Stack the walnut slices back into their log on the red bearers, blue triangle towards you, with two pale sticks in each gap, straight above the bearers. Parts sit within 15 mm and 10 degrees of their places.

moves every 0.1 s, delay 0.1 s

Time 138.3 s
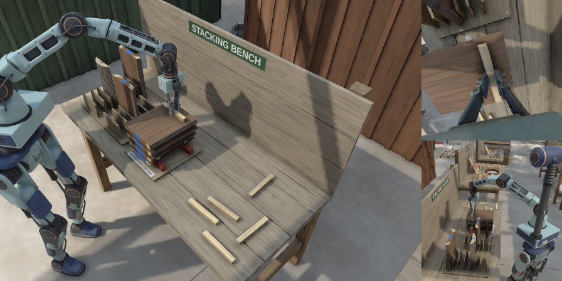C543 R458733548500600500574500567019e376631541

hold
hold
R500499500
hold
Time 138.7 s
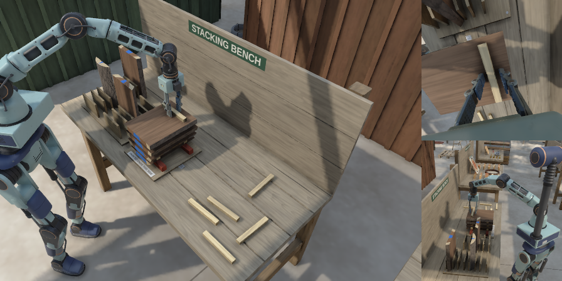C543 R458733548500600500574500567042e377631541

R500494500
R500483500
R504477495500504499500e497494500
R511481486500512500500
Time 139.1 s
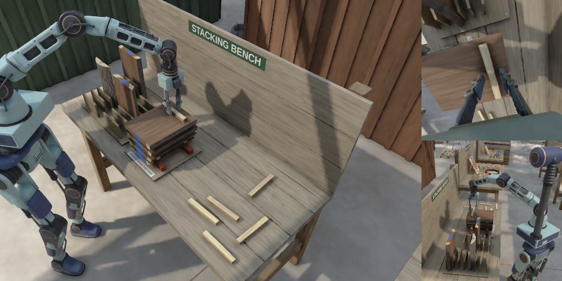C543 R458728548500600500574500567042e376630541

R519489476500520500500
R526493465500527500500
R527497461501532501500
R525505460503535501500
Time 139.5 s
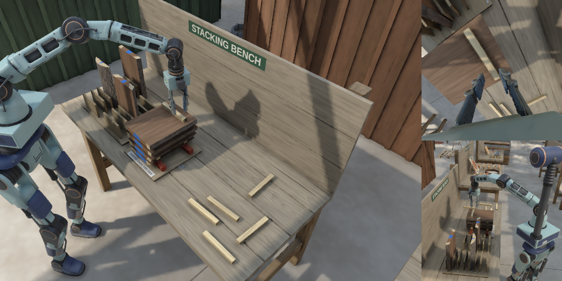C543 R467723536500600500592500538042e380634536

R522512463505534500500
R521514463506535499500
R520515464507535499500
R519516466507535498500
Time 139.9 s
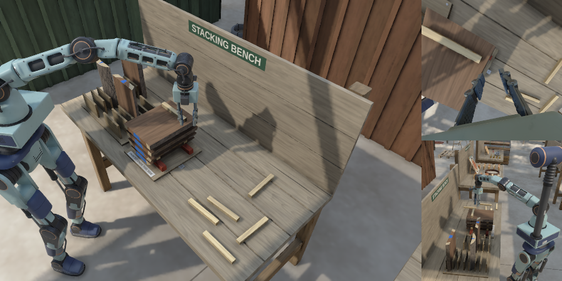C543 R477728520501600507599500486042e388646523

R517516468506534497500
R516516469506534497500
R516517468506534496500
R515519467505534495500e499500495
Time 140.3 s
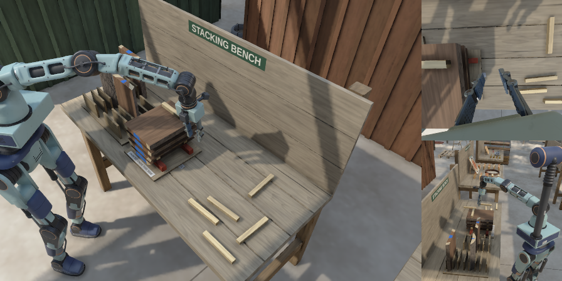C543 R484735505510599514579500438042e391652511

R513518467504534494500
R511518467503535493500
R509519466503534493500
R507520466502533493500
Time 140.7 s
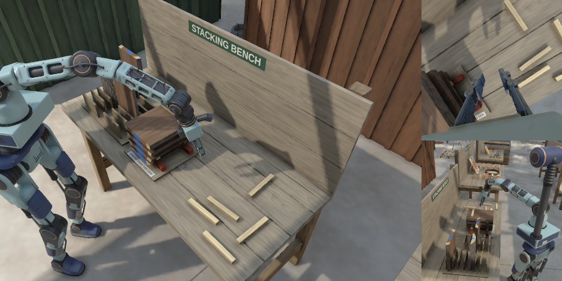C543 R489744491526596510537500407042e391652509

R504522465501534493500
R500523464500535492500
R496523464499534492500e501508517
R493525463498534493500
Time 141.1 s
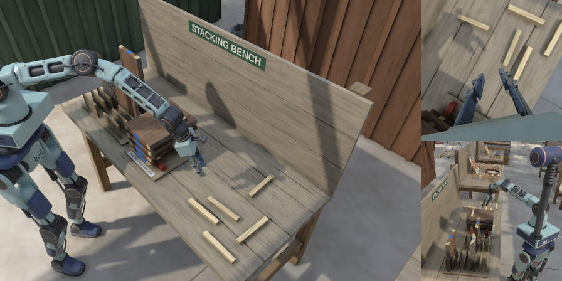C543 R490753474538592495485501401042e391652511

R491525464497532494500
R489526464496530495500
R490524469496525495500
R494518478497518497500
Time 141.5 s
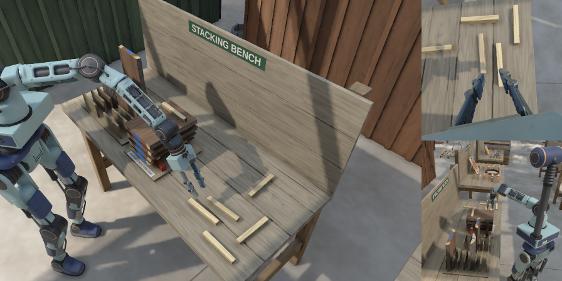C543 R486765458538588472441500419042e392662518

R497511487499511498500
R499505495
hold
hold
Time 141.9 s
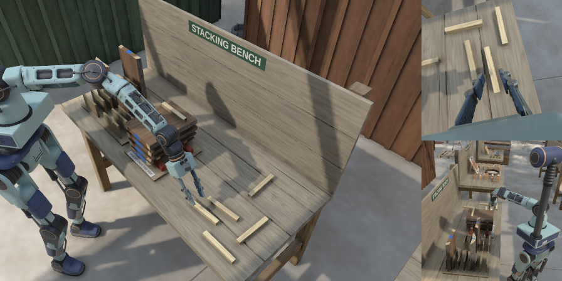C543 R485768453536587466431501428042e393669519

hold
R504509496
R509518492
R510524490
R509523492500500500500
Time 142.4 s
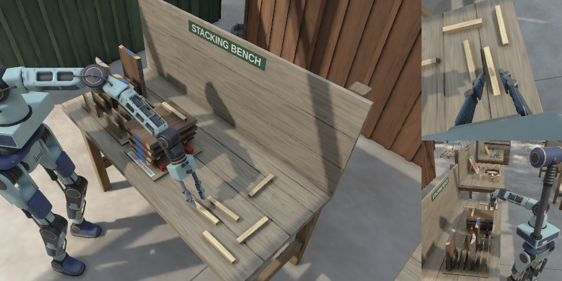C543 R487772452536587466431500428042e393674516

R507519493
R506514495
R504507496
hold
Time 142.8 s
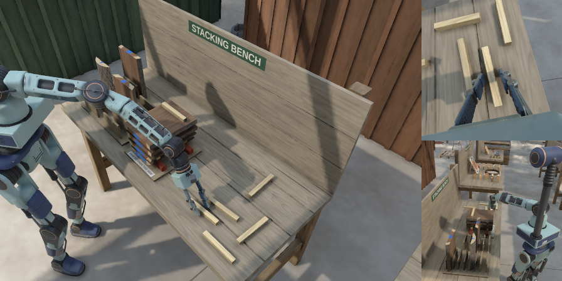C543 R490781448536587466431500428042e392685508

hold
R500500501
hold
hold
hold
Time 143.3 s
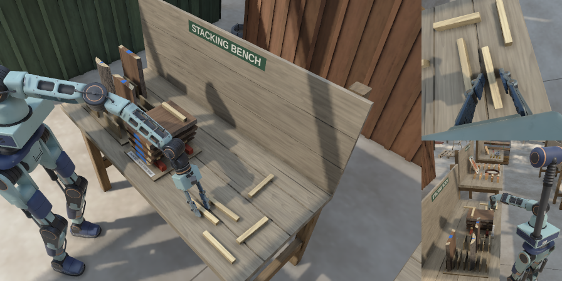C543 R490781448536587466431500428042e392686507

R501499500
hold
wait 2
R500500500500500500460
R500500500500500500460
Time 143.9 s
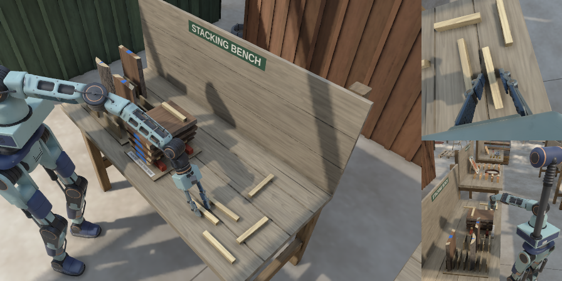C543 R491781448536587466431500428042e392686506

R500500500500500500461
hold
hold
hold
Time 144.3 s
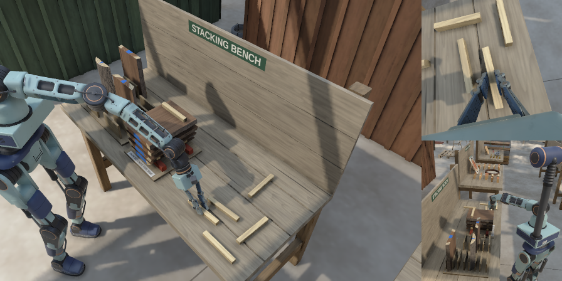C543 R491781448536587466431500428019e392686506

hold
hold
R499494501
R497483504500499500500
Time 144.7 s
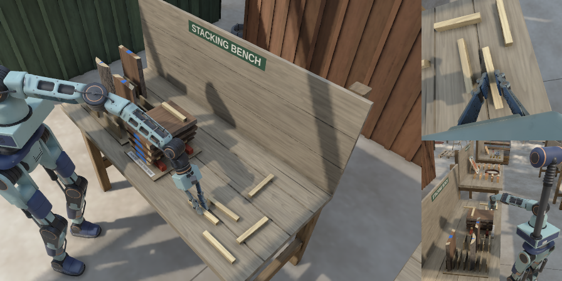C543 R491781448536587466431500428019e392686506

R498474511500494500500
R501471519500485501500e501461515
R503468525499476501500e501455508
R504466529500471500500
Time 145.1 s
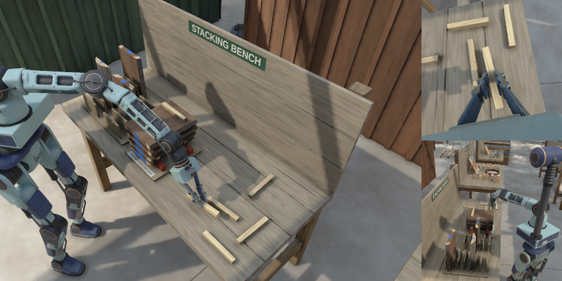C543 R490772453540587470439500420019e393673513

R501466530500469500500
R497467528500468501500
R492468527500466501500
R487468526500465501500
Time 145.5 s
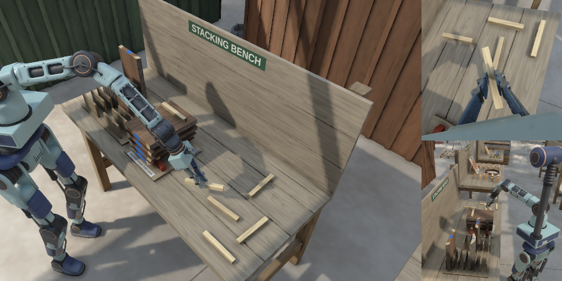C543 R490757466549587490481500402019e391650508

R484470524500465500500
R481472523500465500500e489476478
R478474521500464501500e489482482
R476476519500465501500e491487484
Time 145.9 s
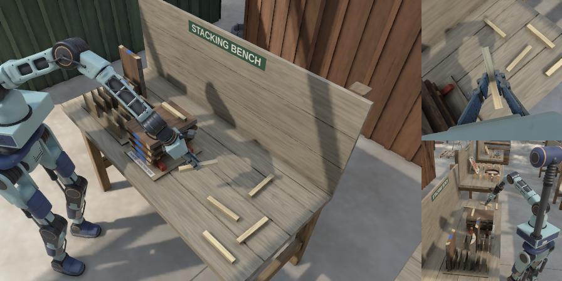C543 R484744478548586516533499406019e384634498

R474477519500465501500
R472479519500464501500
R471481520500464501500
R471484521500465501500
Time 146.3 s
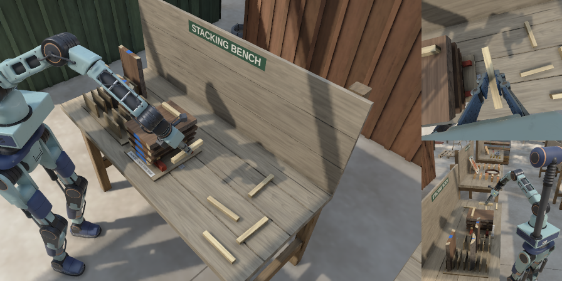C543 R473733487533587537576499436019e381628492

R469487521500465501500
R468489523500465501500
R466493524500465502500e502501508
R465496524499466502500
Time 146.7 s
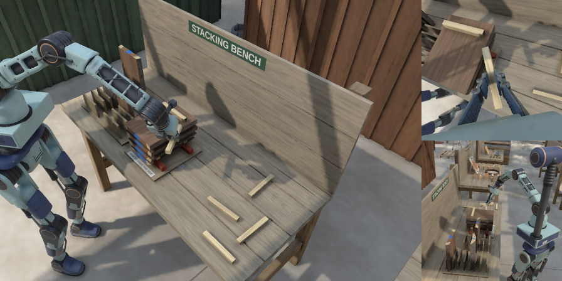C543 R460727498509587549599499484019e379627491

R463500527499465501500
R462502528500465501500
R463503528500467501500
R464505527499470501500
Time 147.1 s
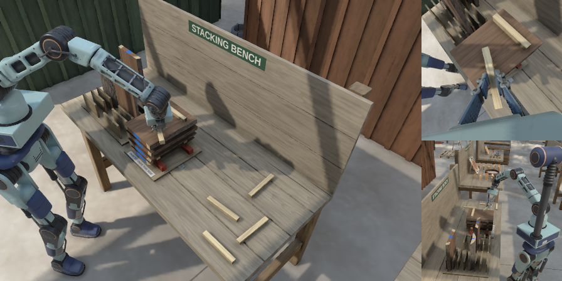C543 R444726509483587547594499535019e380625496

R471507522499477501500
R482511514500485501500
R491513506501492500500
R497513502e504506504
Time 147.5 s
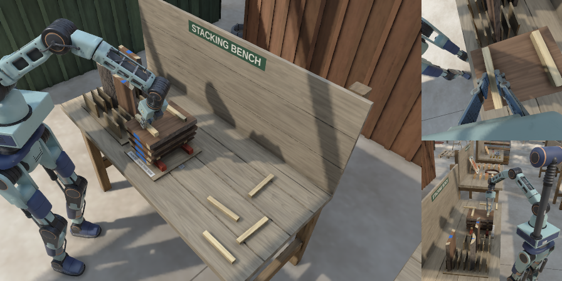C543 R431729519467587537575500566019e379623503

R499509500500500500500
R500504500
hold
hold
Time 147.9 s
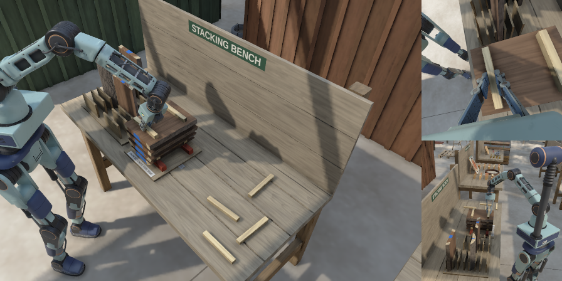C543 R430732520466586537574500568019e380625504

R500501500499500499525
hold
hold
hold
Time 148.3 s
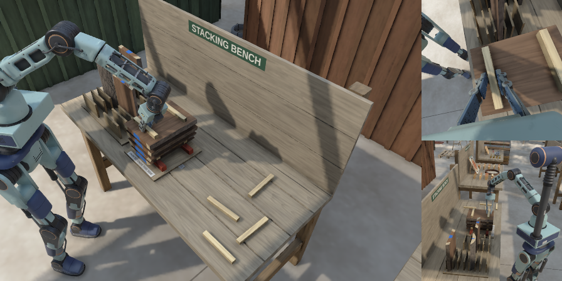C543 R430733520466587537574500568031e380625504

hold
hold
R501499500
R502489498
R502480498
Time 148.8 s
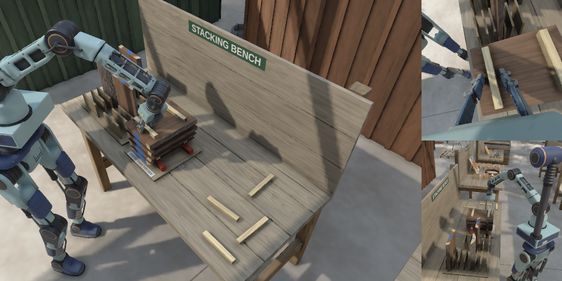C543 R431733520467587536574500568044e380625504

R497478510
R490481526498501499500
R484482539497500497500
R480481545496500496500
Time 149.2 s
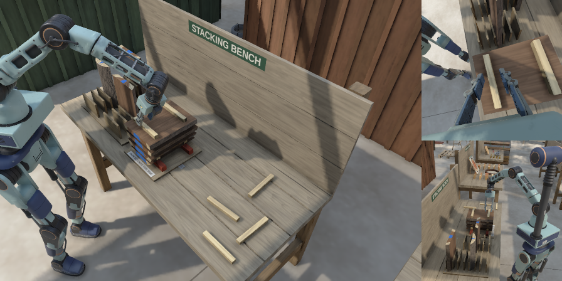C543 R429724524468588536574500567044e376619506

R480483545496500497500
R481484546496500497500
R481485548496500496500e475480527
R481485549495500496500
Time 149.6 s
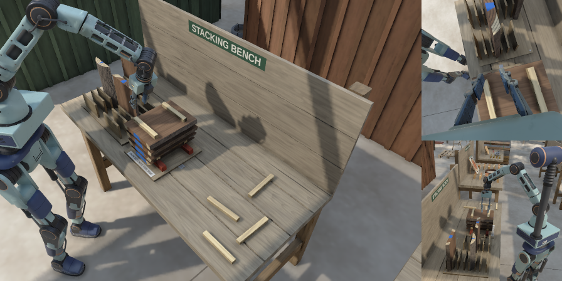C543 R421717544473591530574500567044e365607516

R483487549495500496500
R484489549495500496500
R484491549495500496500
R483491551496499495500
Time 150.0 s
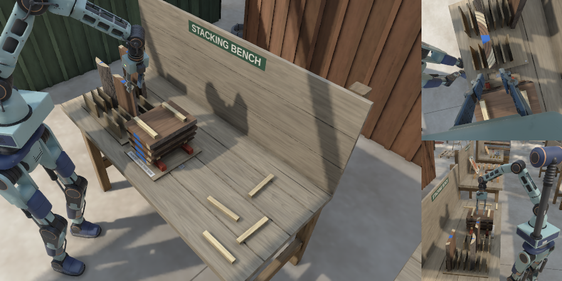C543 R413711565479595523574500567044e355600527

R484493551496500495500
R484495550495500496500
R484496550495500496500
R484497551496500495500e487506529
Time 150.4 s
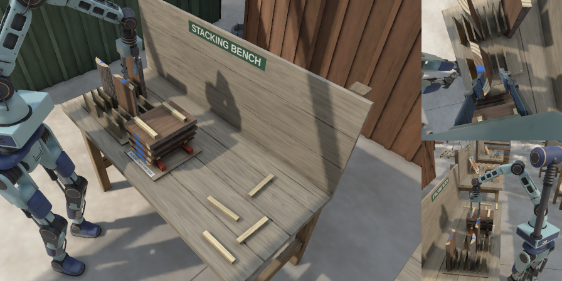C543 R406708588486598515574500567044e348599537

R484497551496500495500
R484497551496500496500
R485499550496500496500
R483499551496500496500
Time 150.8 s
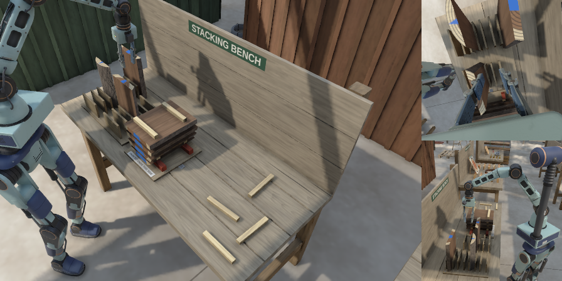C543 R399706610492599508574500567044e344603550

R483499551497500496500
R484499550497500496500
R487501543498500497500
R489502535499500498500
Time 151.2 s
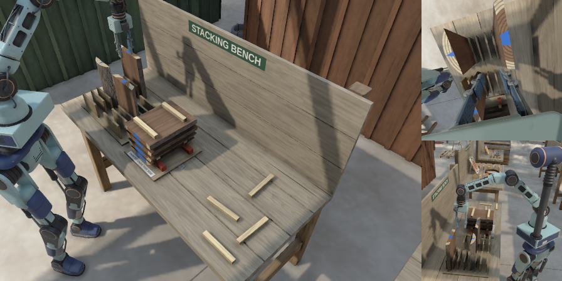C543 R392706632498600501574500567044e341613564

R494502519
R498501506
hold
hold
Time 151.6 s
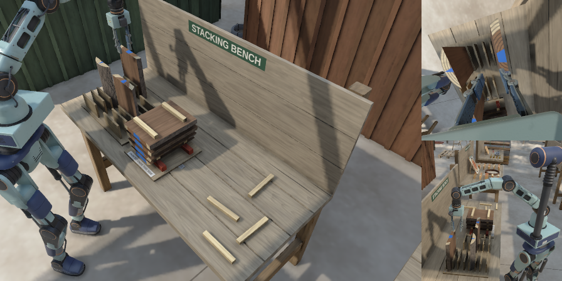C543 R389707642500600500574500567044e340619571

hold
B500505500
B499513500
B498521499
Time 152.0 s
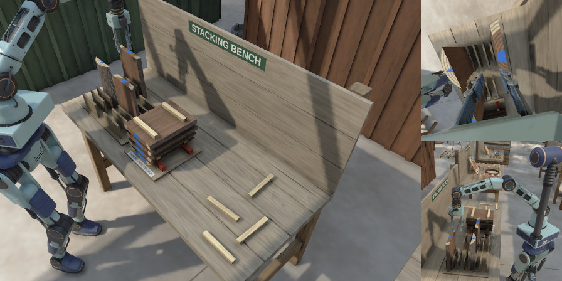C543 R389706642500600500574500567044e341619571

B497525499
B497525499
B498521500
B499513500
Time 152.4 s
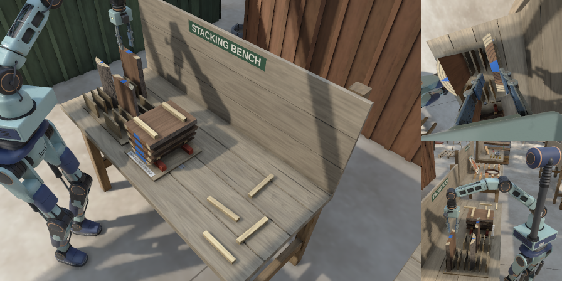C543 R390707652500600500574500567044e341619581

hold
hold
hold
hold
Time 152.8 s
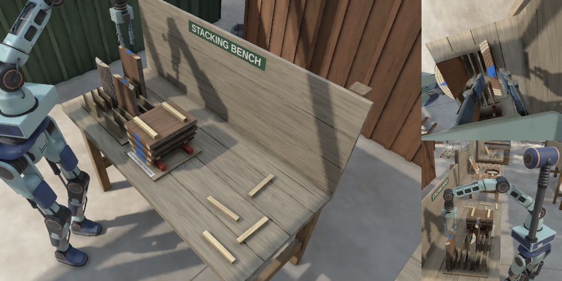C543 R390707655500600500574500567044e342619584

hold
hold
R500511499
R501522499
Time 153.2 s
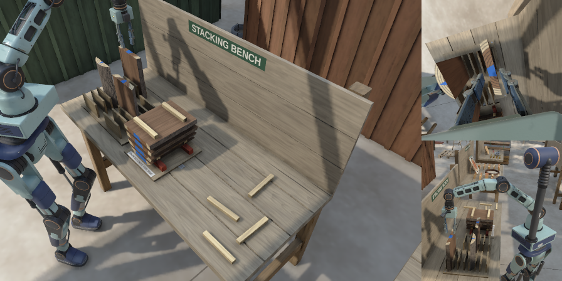C543 R390707655500600500574499567044e341619584

R501527499
R500526500
R500522500
R500516500
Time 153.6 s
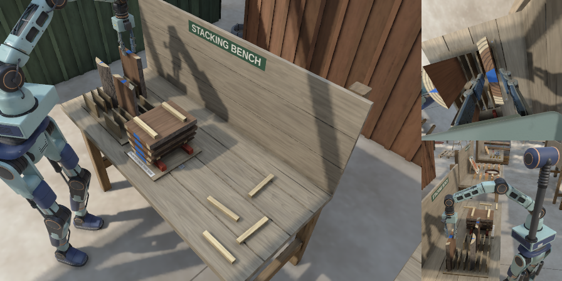C543 R390719655500600500574500567044e343622586

R500509500
hold
R500499500
hold
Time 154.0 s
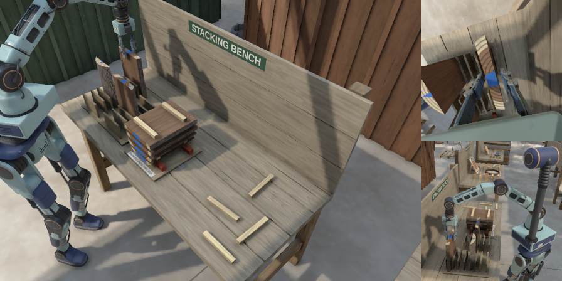C543 R390722655500600500574500567044e343623586

hold
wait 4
R499500500500500500460
R499500500500500500460
R500500500500500500460
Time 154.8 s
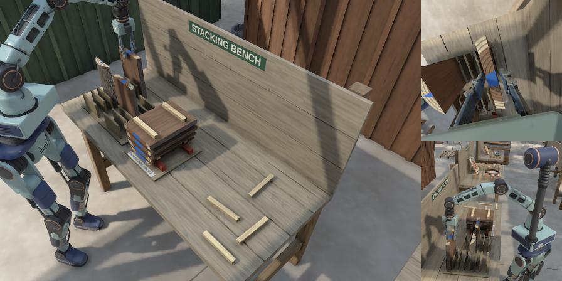C543 R390722655500600500574500567037e343623586

R500501500500500500468
hold
hold
R500493499
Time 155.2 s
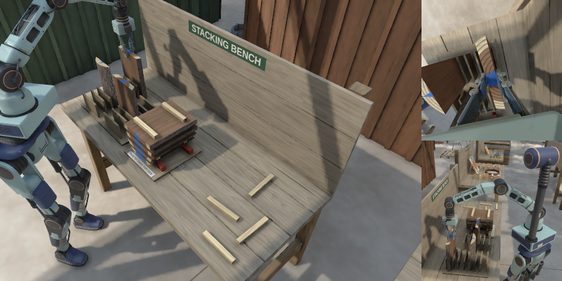C543 R390721655500600500574500567023e343623586

R500480499
R501463500
R501452500
R500446500
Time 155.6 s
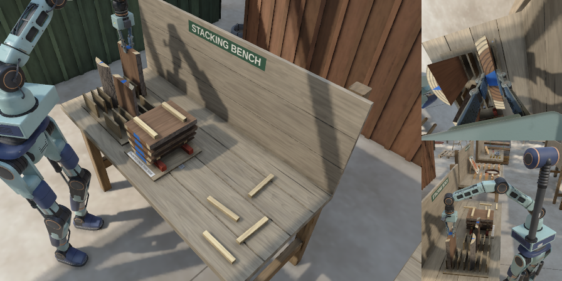C543 R390712655500600500574501567023e343621585

R499449500
R503459496500503500500
R508474489500507501500
R517483479499514502500
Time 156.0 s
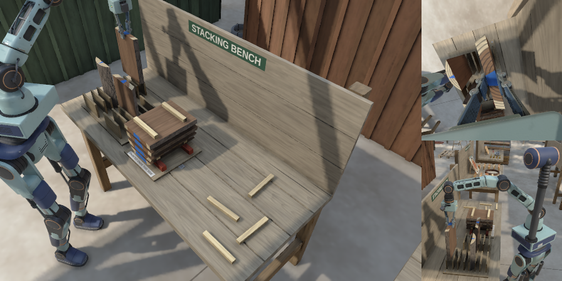C543 R391693654499600499576501565023e342617582

R524488468498522502500
R529491461498527503500e509495488
R530491459498530504500e512497488
R531490460498532505500
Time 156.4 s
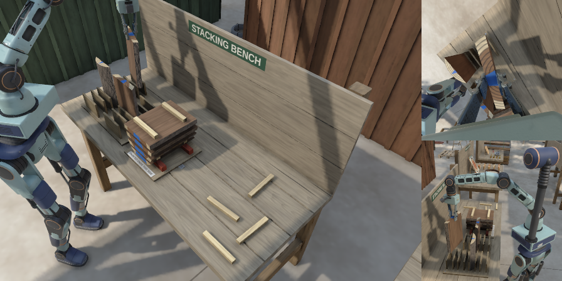C543 R402689640494600499594506535023e346614577

R530491460498533505500
R527493462500532505500
R526492462500533505500
R524491463500533505500
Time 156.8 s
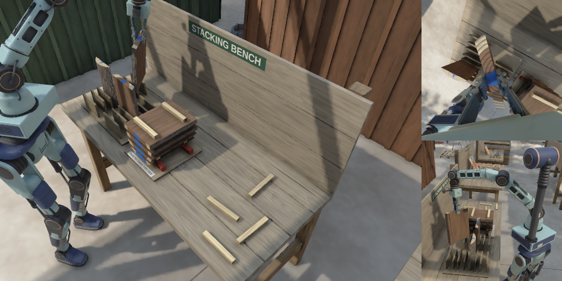C543 R415686623485599503598515485023e353614570

R524492462501533505500
R522492462502533505500
R520491461503533504500
R518492461503533504500e498487480
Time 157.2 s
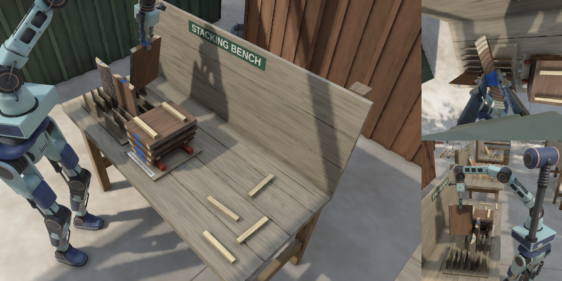C543 R425684606482597514576523439023e358611561

R516492461504532504500e496486480
R514492460504532504500e493485479
R512492459505532503500e490483479
R511491457505533502500e487483479
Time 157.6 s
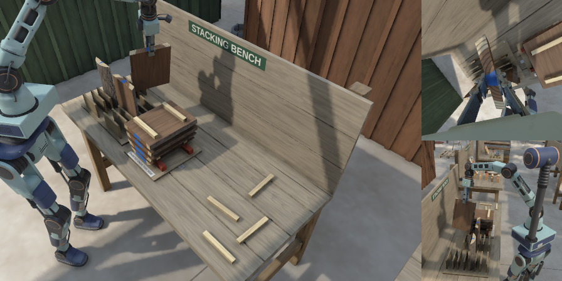C543 R432682589489595529535531412023e355604551

R511491457505532501500e486484480
R512491455506533501500e485485481
R512490454506532500500
R512490453506532499500
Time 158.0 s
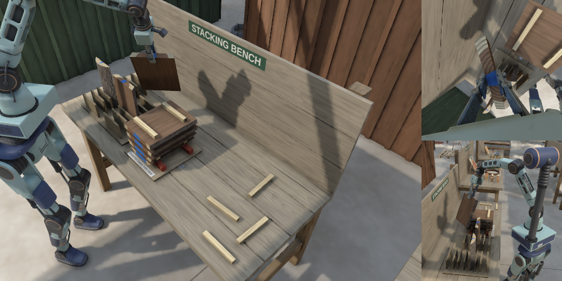C543 R438679570506592539488539409023e348596542

R512490452506532499500
R512490451506530498500
R512491452505527497500
R510493459504522497500
